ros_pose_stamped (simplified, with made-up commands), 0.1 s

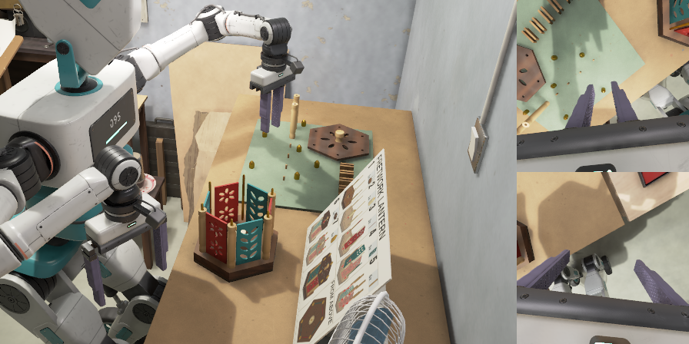R 318 -299 147, 0 0 -100, -50 -87 0, 128. L 432 311 182, 0 -1 -100, -44 -90 1, 33. Base. Camera 735 -1008 948, -20 80 -56, 96 27 4
right_pose: {position: {x: 0.3184, y: -0.2989, z: 0.1475}, orientation: {x: -0.966, y: 0.258, z: -0.001, w: 0.001}}
right_gripper: {position: 0.1280}
left_pose: {position: {x: 0.4320, y: 0.3111, z: 0.1825}, orientation: {x: 0.974, y: -0.225, z: 0.003, w: 0.005}}
left_gripper: {position: 0.0333}
base: {forward: 0.0000, left: 0.0000, turn_left: 0.000}

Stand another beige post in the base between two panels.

right_pose: {position: {x: 0.3186, y: -0.2989, z: 0.1475}, orientation: {x: -0.966, y: 0.258, z: -0.001, w: 0.001}}
left_pose: {position: {x: 0.4371, y: 0.3647, z: 0.1785}, orientation: {x: 0.976, y: -0.217, z: 0.002, w: 0.001}}
